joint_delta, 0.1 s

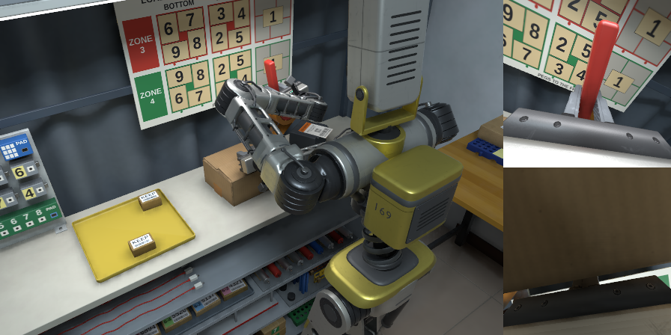R joints 53 3 -84 90 -19 -83 85, 530 77 118, 95 4 -30, -4 100 0, 0. L joints 107 -1 -112 100 17 -96 -55, 543 -62 323, 100 3 -1, 3 -98 19, 22. Torso joints 465. Base. Camera -459 653 890, 69 -43 -59, -55 -84 -3

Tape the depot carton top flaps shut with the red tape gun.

R498501500497505501500500 L484553494549463495556478 B500500500
